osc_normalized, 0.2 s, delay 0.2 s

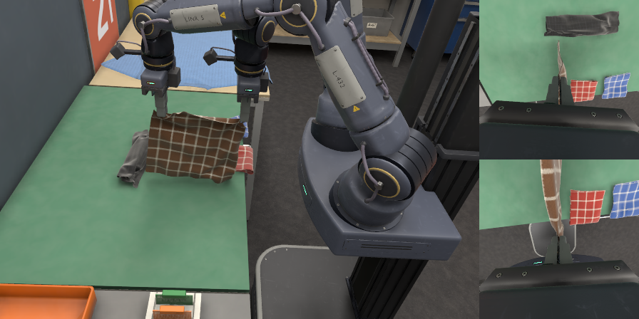R 342 -28 969, 0 -8 -100, 1 -100 8, 2. L 540 -29 969, 0 -7 -100, -14 -99 7, 2. Base. Camera 388 756 1443, -4 -79 -61, -100 0 7

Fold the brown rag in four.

[-0.002, 0.107, -0.106, -0.054, -0.004, -0.002, 1.00, -0.001, 0.110, -0.107, -0.059, -0.004, 0.000, 0.98, 0.000, 0.000, 0.000]
